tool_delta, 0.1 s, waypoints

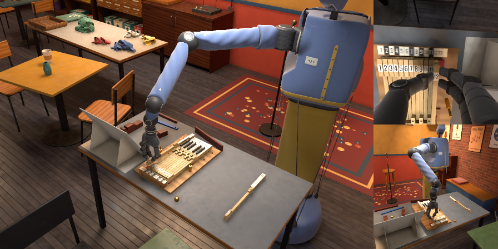R -176 1187 1458, -3 100 2, -77 -4 64, 6, tips 0 -14 176, 15 14 178, -15 15 178. Base. Camera 1293, 1 55 84, 100 -2 0

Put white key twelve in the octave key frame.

R500500505500499501494t500521490i500481492m500479490 B500500500
